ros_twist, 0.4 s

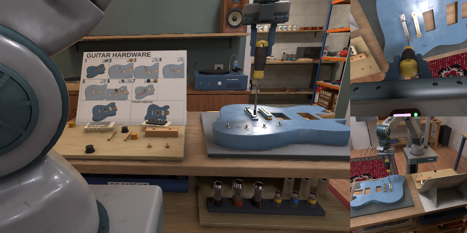R 530 -352 1120, 0 0 -100, -19 -98 1, 31. Camera -96 -152 1134, 95 7 -31, 7 -100 -2

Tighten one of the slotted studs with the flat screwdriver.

twist: {linear: {x: 0.003, y: 0.001, z: 0.000}, angular: {x: 0.00, y: 0.00, z: 0.11}}
gripper: {position: 0.022}
